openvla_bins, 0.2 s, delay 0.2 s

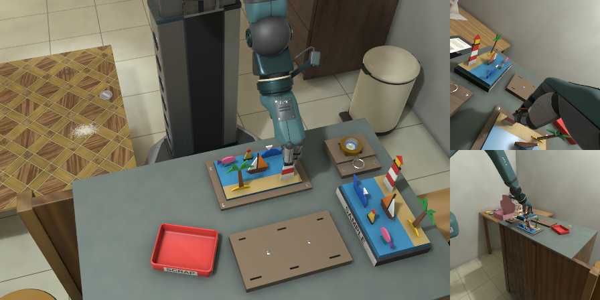R 126 14 902, 9 64 76, 14 75 -65, 0, tips 15 35 125, 17 50 125, 6 44 72. Base. Camera 1717, 0 -64 -77

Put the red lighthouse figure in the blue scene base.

128 128 128 128 128 128 33 128 122 128 126 138 128 128 128 129 128 128 128
